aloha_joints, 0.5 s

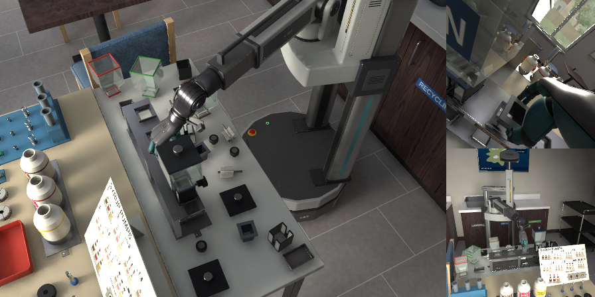R joints -37 86 123 -14 -52 24, 626 416 207, -1 0 -100, 95 32 -1, 53, tips 15 13 122, 24 81 123, 6 81 123, -8 28 64, -17 31 56. Torso joints 689. Base. Camera 566 1255 1322, -9 -59 -80, -99 16 -1
[-0.652, 1.502, 0.123, -0.243, -0.905, 0.424, 0.57, 0.015, 0.013, 0.122, 0.024, 0.081, 0.123, 0.006, 0.081, 0.123, -0.008, 0.028, 0.064, -0.017, 0.031, 0.056, 0.689, 0.000, 0.000, 0.000]

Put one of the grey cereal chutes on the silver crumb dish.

[-0.662, 1.442, 0.127, -0.289, -0.854, 0.481, 0.41, 0.016, 0.029, 0.119, 0.024, 0.075, 0.123, 0.006, 0.072, 0.121, -0.009, 0.028, 0.063, -0.017, 0.031, 0.057, 0.689, 0.000, 0.000, 0.000]
